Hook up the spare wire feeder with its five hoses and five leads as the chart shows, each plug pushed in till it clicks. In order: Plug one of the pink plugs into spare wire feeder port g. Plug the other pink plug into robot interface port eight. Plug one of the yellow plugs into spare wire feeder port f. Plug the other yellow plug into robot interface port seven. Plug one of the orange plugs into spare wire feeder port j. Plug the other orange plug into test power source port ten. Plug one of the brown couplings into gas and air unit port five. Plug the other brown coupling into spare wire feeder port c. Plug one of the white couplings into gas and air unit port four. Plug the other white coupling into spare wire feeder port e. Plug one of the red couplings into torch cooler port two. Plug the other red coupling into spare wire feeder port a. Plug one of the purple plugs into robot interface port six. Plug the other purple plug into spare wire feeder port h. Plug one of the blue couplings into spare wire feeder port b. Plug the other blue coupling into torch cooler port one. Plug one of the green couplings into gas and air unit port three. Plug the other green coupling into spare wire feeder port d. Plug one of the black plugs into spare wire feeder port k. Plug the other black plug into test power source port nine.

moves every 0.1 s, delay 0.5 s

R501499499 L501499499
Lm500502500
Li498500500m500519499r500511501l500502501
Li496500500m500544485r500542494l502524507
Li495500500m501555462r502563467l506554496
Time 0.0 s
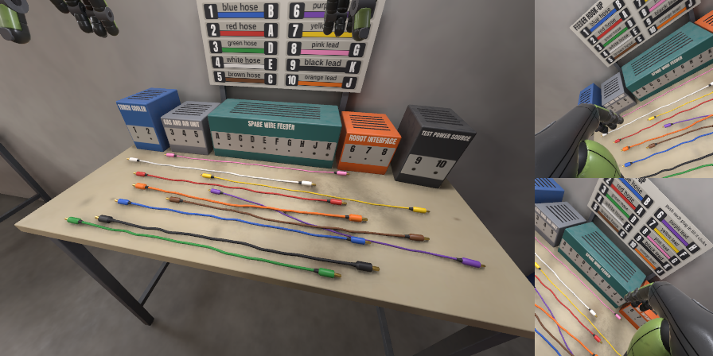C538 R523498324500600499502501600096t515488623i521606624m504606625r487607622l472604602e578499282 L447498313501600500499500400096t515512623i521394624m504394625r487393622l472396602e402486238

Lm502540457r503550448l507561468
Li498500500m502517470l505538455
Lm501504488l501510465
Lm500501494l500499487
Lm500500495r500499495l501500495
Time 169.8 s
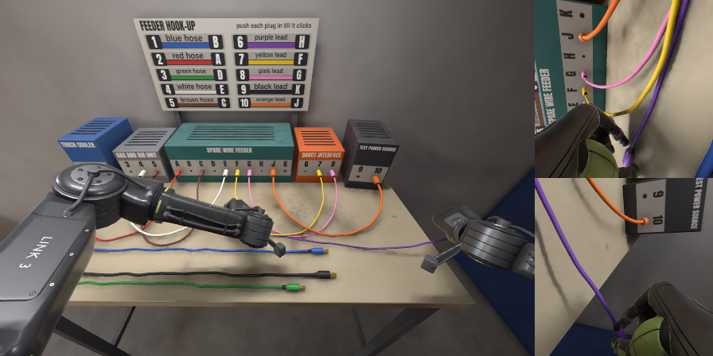C538 R624610326570571508489500599002t515534624i516559626m507545563r490543556l478542551e632556235 L467623347431571517476500403014t515473624i515433626m507457574r490460566l478461559e425554307

Li500506500
Rt502513496 Lt501495500i501507500
Li501506500
R499498499 L498499498t500495500i501508499
R497494499 L498494498t501495498i502508497l501500500
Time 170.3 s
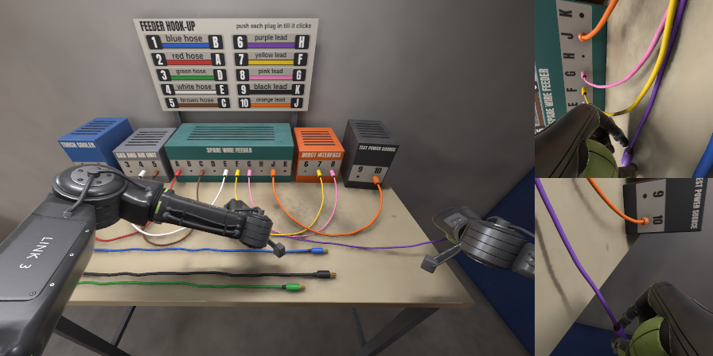C538 R624610326570571508489500599002t515534624i516559626m507545563r490543556l478542551e632556236 L467624347431571517476500403010t514471624i515435626m507457574r490460566l478461559e425555307

R496489499 L499486498t502484494i503518493m500500498r500500498l501500498
R494484499 L502472499t503478492i504521491m500500497r500500497
R494482499 L505462499t502486495i502513495m500500497l501500497
R494481499 L507457499m500500497r500500497e502475499
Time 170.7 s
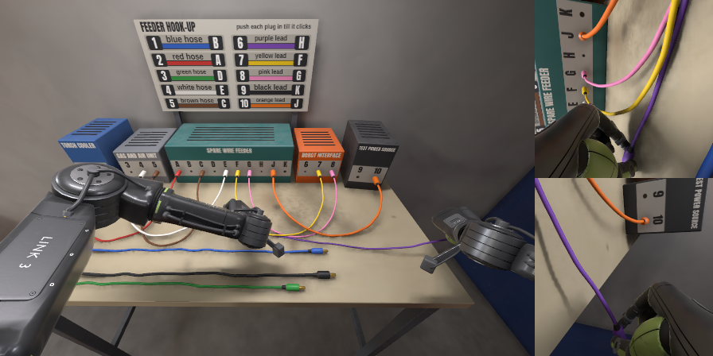C538 R624611326570571508489500599002t515534624i516559626m507545563r490543556l478542551e632556236 L467624348431571517476500403004t515467625i515440627m507457574r490460566l478461559e425554307

R494481499 L507458499t502487496i499514495m500500497r500500497l501499497e502473498
R494485499 L505465498m500500497r500500497
R495488499 L503475498
L501486499m500500497r500500497l500500498
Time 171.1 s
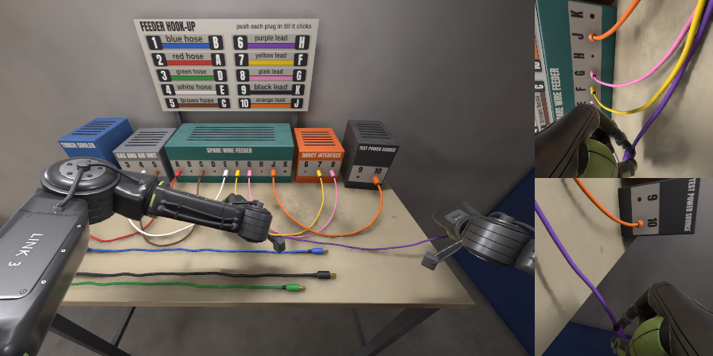C538 R623606326570571508489500599002t515534624i516559626m507545563r490543556l478542551e632556236 L467616347431571517476500403002t515466624i519442626m507457572r490460564l479461557e424551307

hold
Lm500500497r500499497l500500498
hold
hold
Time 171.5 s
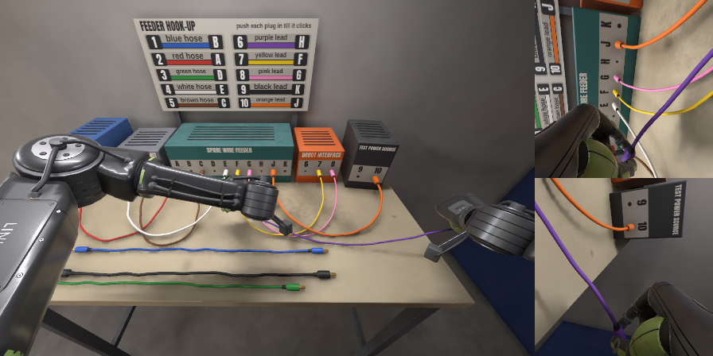C538 R620599326570571508489500599002t515534624i516559626m507545563r490543556l478542551e632555236 L470600347431571517476500403002t515467624i517442626m507457568r490460560l480460554e424541306

Lt503486496i501513495m500499498r499499499l500499499
R499497499
hold
Lm500499500r500498499l500499500
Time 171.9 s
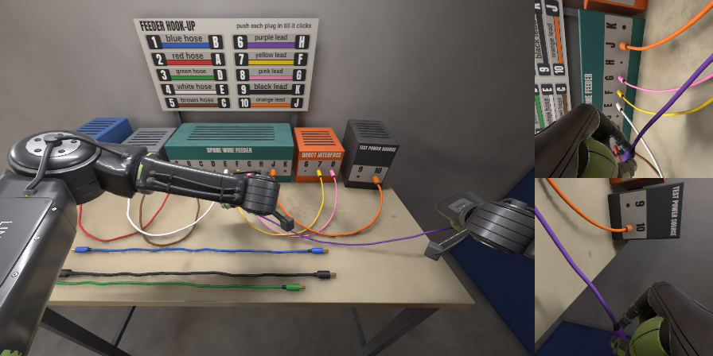C538 R620598326570571508489500599002t515534624i516559626m507545563r490543556l478542551e632555236 L470598347431571517476500403002t515467624i517442626m507457565r491459557l479460552e425539306

hold
hold
hold
hold
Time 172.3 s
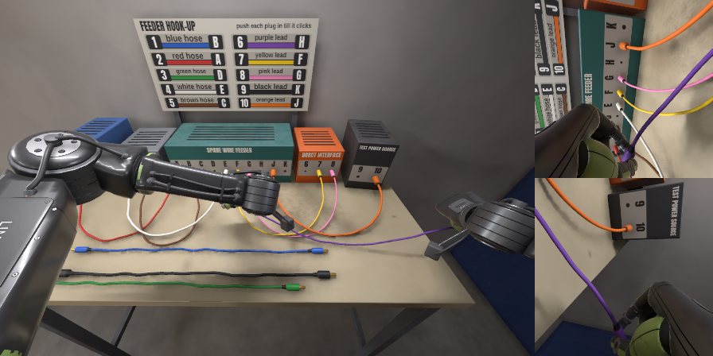C538 R620598326570571508489500599002t515534624i516559626m507545563r490543556l478542551e632555236 L470598347431571517476500403003t516467624i516442626m507456563r490458556l479459551e425539306

hold
hold
hold
hold
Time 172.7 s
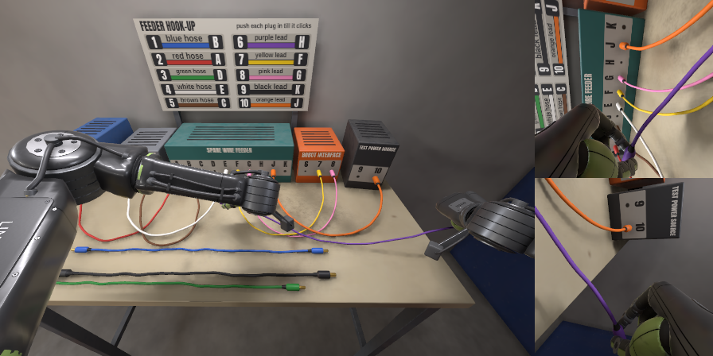C538 R620598326570571508489500599002t515534624i516559626m507545563r490543556l478542551e632555236 L470598347431571517476500403003t516466624i516442626m507455563r490457556l478458551e425540306

B499501500
B496505500
B493509500
B493509500
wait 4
Lt500487495
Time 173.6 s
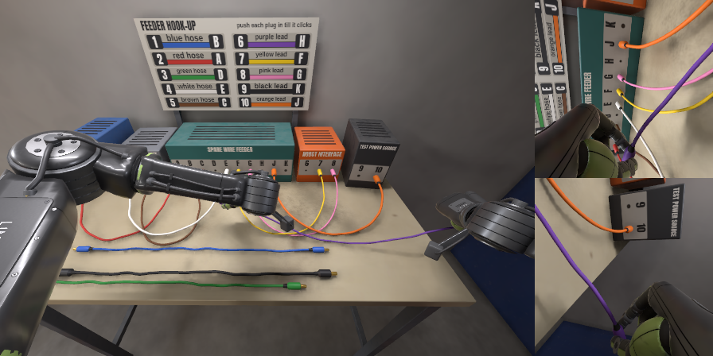C538 R620598325570571508489500599002t515534624i516559626m507545563r490543556l478542551e631555236 L470598347431571517476500403003t516466624i516442626m507455563r490457556l478458551e424539305

hold
hold
hold
L500499500
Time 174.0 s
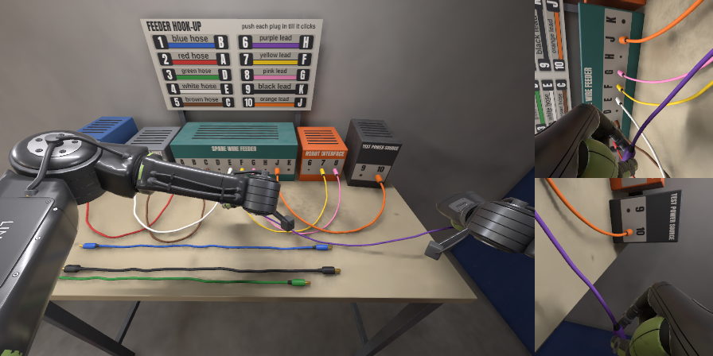C538 R620598326570571508489500599002t515534624i516559626m507545563r490543556l478542551e632555236 L471598347431571517476500403003t516466624i516442626m507455563r490457556l478458551e425540306

hold
L499499499
hold
hold
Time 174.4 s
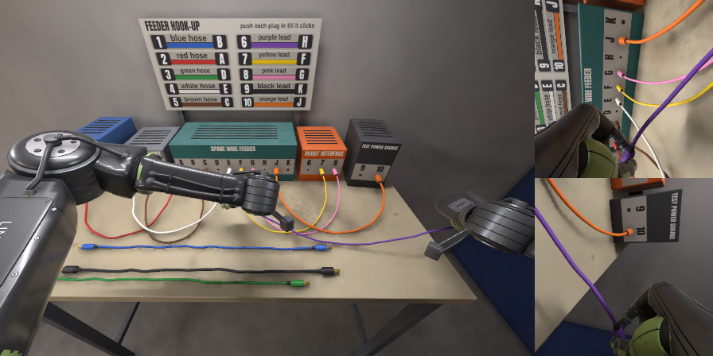C538 R620598326570571508489500599002t515534624i516559626m507545563r490543556l478542551e632555236 L470598347431571517476500403003t515466624i516442626m507455563r490457556l478458551e425539306

hold
hold
L499499499
R496491501501498500500 L500493499500501500500
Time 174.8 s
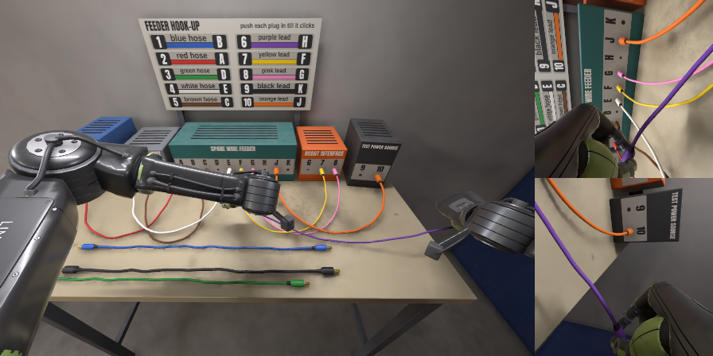C538 R620598326570571508489500599002t515534624i516559626m507545563r490543556l478542551e632555236 L470598347431571517476500403003t515466624i516442626m507455563r490457556l478458551e425539306

R492479503503496500500 L501481499499504500500
R487466506505493499500 L502468500498507499500
R482456508507490499500 L503457500497509499500
R478451510508487499500 L505453500497512499500e491475490
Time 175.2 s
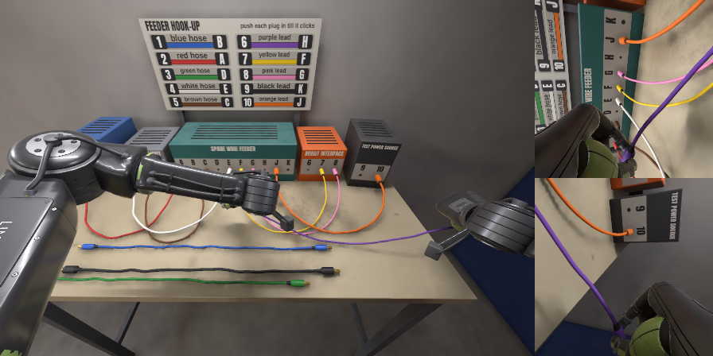C538 R620598326570571508489500599002t515534624i516559626m507545563r490543556l478542551e632555236 L470598347431571517476500403003t515466624i516442626m507455563r490457556l478458551e425539306

R474451512508485498500 L508451501497515499500t502487496e489474488
R468456512507484497500 L510454501497517499500
R460462512506482497500 L512460501496519498500t502485496i502515495
R454469512505481496500 L513466501497521498500t502482494i503518493
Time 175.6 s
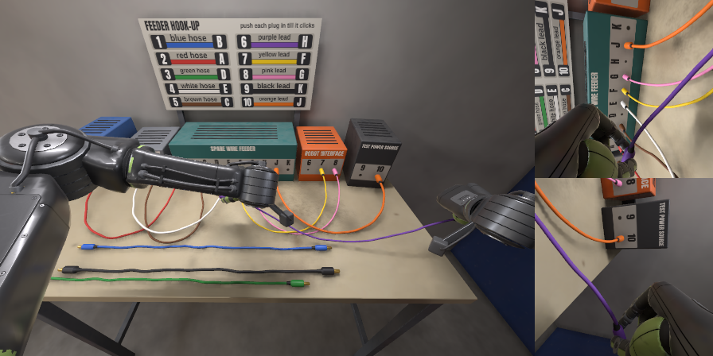C538 R617591328570570515483496598002t515534624i516559626m507545563r490543556l478542551e632554236 L471591347432571519471499404003t515466624i516442626m507455563r490457556l478458551e422536305

R450475512505480495500t501515495i502485495 L514472501498521498500t503479493i504520492
R448480511504479495500t501514496i502487496 L515476501498521497500t503477491i505523490
R447483510504478495500t501515495i502486495 L515479501497521497500t503475490i504526488
R447483511504478495500t502518493i503482493e492501528 L514483501498521497500t504473488i505529486
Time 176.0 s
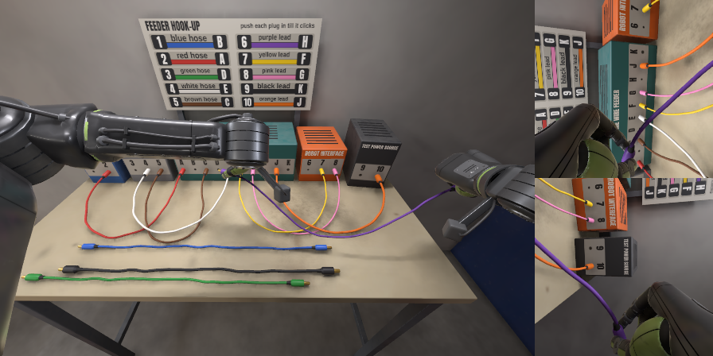C538 R606571334566565537463486592002t515534624i516559626m507545563r490543556l478542551e632554238 L475571349438573529452495413003t515466624i516442626m507455563r490457556l478458551e418526300

R447483511504479495500t503520492i504479492e489499531 L515486503498521497500
R447484512503479495500t503523490i504477490e488500532 L514491507498522498500
R448486513503478494500t503525489i504474488e484499533 L513497511499522498500
R451495518501479495500t503527488i502471486 L511508516500520498500
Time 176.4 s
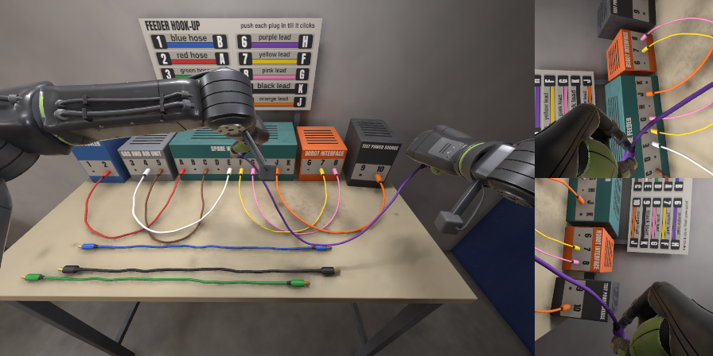C538 R586560340556558559436484576002t515534624i516559626m507545563r490543556l478542551e630555249 L483559350452577543427493432002t515465624i517442626m507455563r490457556l478458551e413523297

R459509524499481496500t505526489 L508521522501516498500
R470523529496484497500t507523490i502473488 L505531526502512498500e501524508
R483534531493488498500t508526488i504471486 L503535527503508499500e500523506
R491539532492490499500 L501536526504506499500
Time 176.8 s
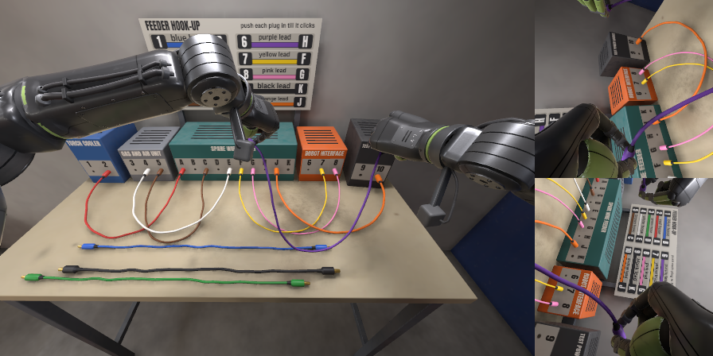C538 R563553347538551577415486551001t515536623i519559626m507545563r490543556l478542551e625555262 L490553352470580553409494458002t515465624i516442626m507455563r490457556l478458551e411525297

R494542531491492499500t506527488 L501536525504506499500
R495541531491493499500 L500536525503506499500t502480493i504522491m500500499
R494541531492493499500 L500537525503506499500t502483494i503519492
R494541531492493499500 L500537526503506499500t503481493i504521491
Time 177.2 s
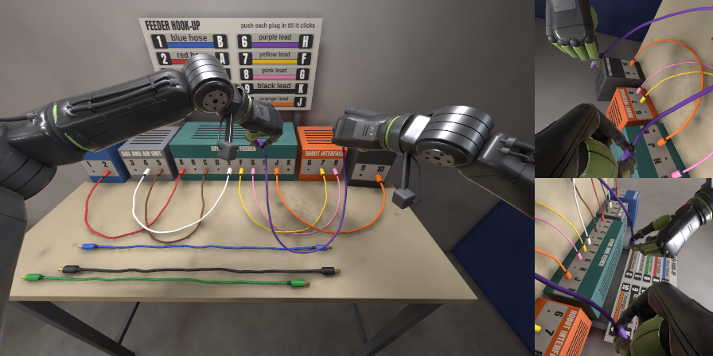C538 R545556357518551584404493525001t513536623i517559626m507545563r490543556l478542551e618557274 L495561362486580559402497481002t515465624i516442626m507455563r490457556l478458551e411534300

R494541531491493499500 L500536526503506500500t502483494i503518493
R495536527492493499500 L500532522503505500500t502480493i502521492
R496528520494495499500 L500524517503504499500t503483494i498519492
R497517512497497499500 L500514510502503499500t505485495i503516494e508511502
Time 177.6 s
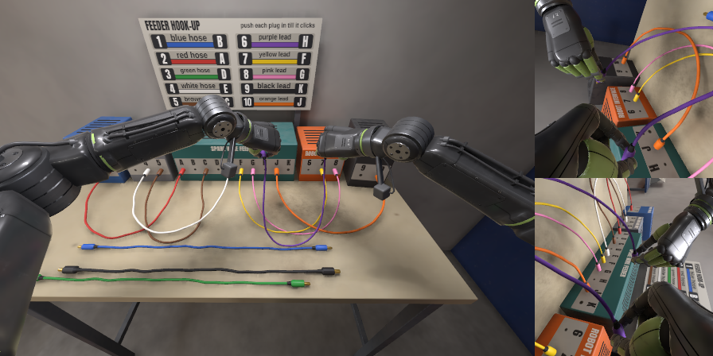C538 R541574371509562578401497514001t517536623i516559626m507545563r490543556l478542551e612562281 L496577373493577564400499490002t515465624i516442626m507455563r490457556l478458551e412545302

Rt502524490i505474489 L500505503t504487496i502514495e504501501
Rt501516494i503482493 Le503501501
Rt501512496i503486495
Ri502486495
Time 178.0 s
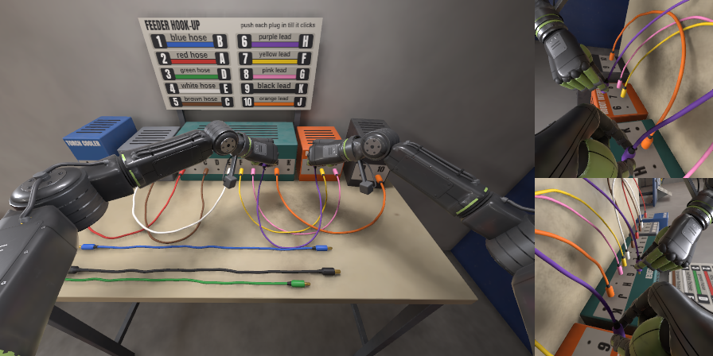C538 R539592384502571570400499503001t517536623i516559626m507545563r490543556l478542551e601567289 L497593384498574567400499498002t514466624i516442626m507455562r490457556l478458551e417556304

hold
hold
hold
L500498498
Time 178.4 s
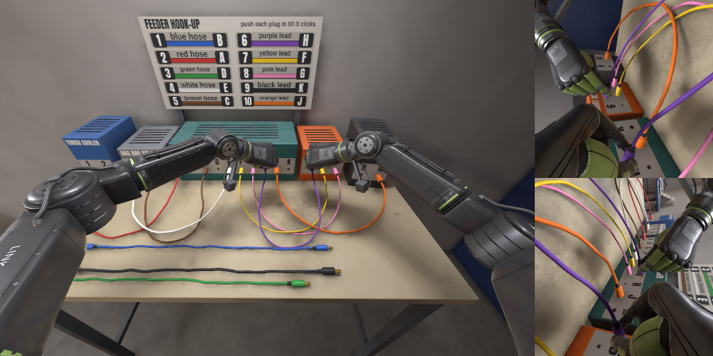C538 R538597387500573568400500501001t516536624i516559626m507545563r490543556l478542551e598569292 L497597388501573568400500501003t516466624i516442626m507455562r490457556l478458551e418558304

hold
L500498498
hold
hold
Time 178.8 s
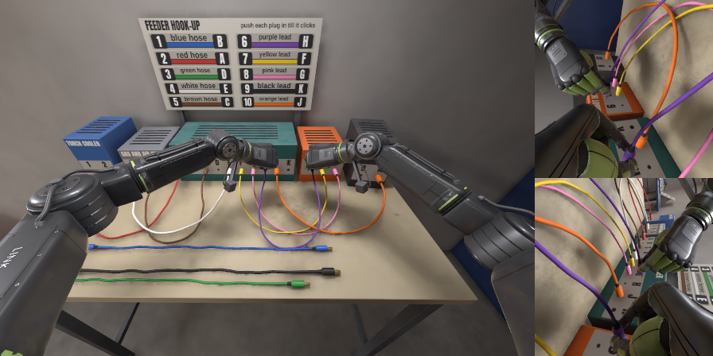C538 R538597387500573568400500501002t516535624i516559626m507545563r490543556l478542551e597569292 L497597388501573568400500501003t516466624i516442626m507455562r490457556l478458551e419559304

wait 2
R501510502499498500500 L498510502499500500500
R502521505498497500500 L497521505
R501525507498497500500 L498526506499501500500
R501520507499498500500 L499521507
R500516507t500513496 L499516507
R500510507 L499511507500500500500t500486495
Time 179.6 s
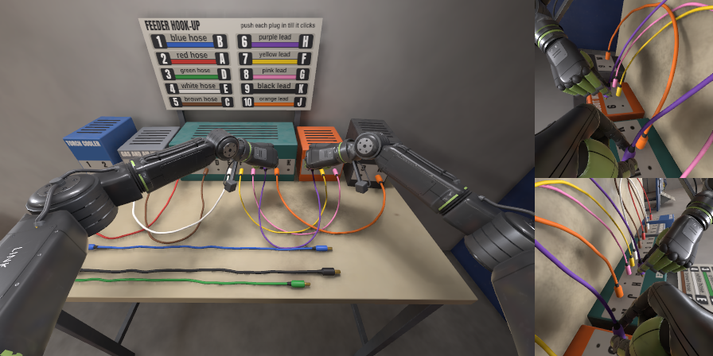C538 R539597387500573568400500500002t516535624i516559626m507545563r490543556l478542551e598569292 L497597388501573568400500501003t516466624i516442626m507455562r490457556l478458551e419558305

R499505504500500500500 L499505504
L499502501
R499499499
hold
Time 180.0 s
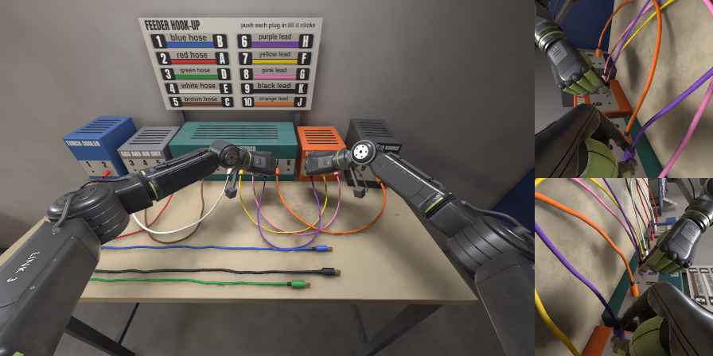C538 R540607391497575566400500497002t516535624i516559626m507545563r490543556l478542551e593573293 L496608391501574567400500502003t516466624i516442626m507455562r490457556l478458551e422564305

hold
R499498500500501500500 L500498500500499500500
R499498502500502500500 L501498502500498500500
R499498503 L501498504t502486496
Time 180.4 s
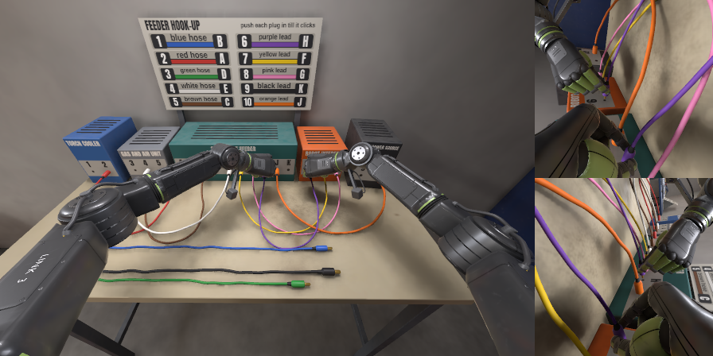C538 R540610393497575566400499497002t515534624i516559626m507545563r490543556l478542551e590574295 L496610393501574567400500502003t515466624i516442626m507455562r490457556l478458551e424567305

R500499504 L500499504
R500498504 L499499504
R499498504 L499499503
L500498502500500500500
Rt501516494i503483494 Lt502483494i503516494m500500501
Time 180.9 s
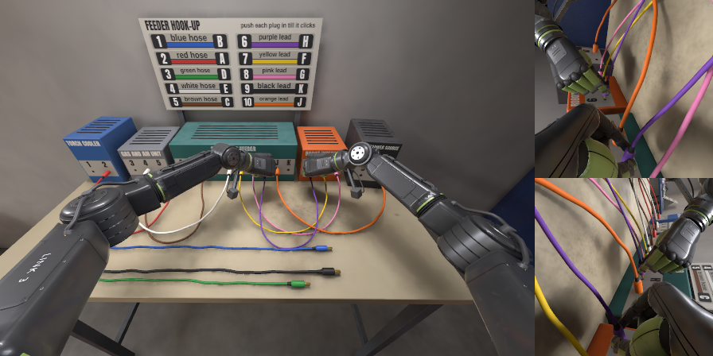C538 R539609394498575566400499498002t515534624i516559626m507545563r490543556l478542551e590574295 L496610394500574567400500500003t514466624i516442626m507455562r490457556l478458551e425566305

Rt501519493i504481493 Lt502481493i504519492
Rt501522491i504478491 Lt502478492i504522491
Rt501524490i503475489 Lt501475490i503524489
Rt501526489i502472487 Lt502473488i503527487
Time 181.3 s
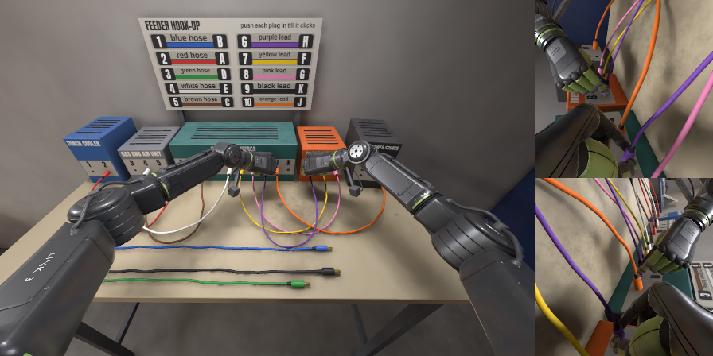C538 R539610396498575566400499498002t516534624i516559626m507545563r490543556l478542551e588574297 L496610396500575567400500500003t515466624i516442626m507455562r490457556l478458551e427567306

Rt502527488i502471486 Lt502472487
hold
Lt503472488i506528486
hold
